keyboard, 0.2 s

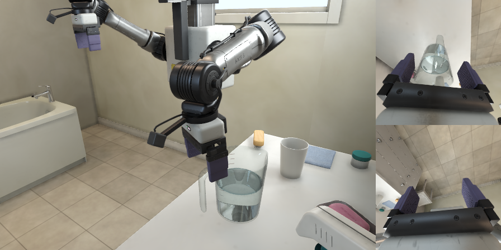R -350 115 982, 0 100 0, -65 0 76, 94. L 27 299 493, 10 99 4, -40 0 92, 94. Camera 461, -1 40 92, 100 3 0

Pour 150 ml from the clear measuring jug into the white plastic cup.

L> a1
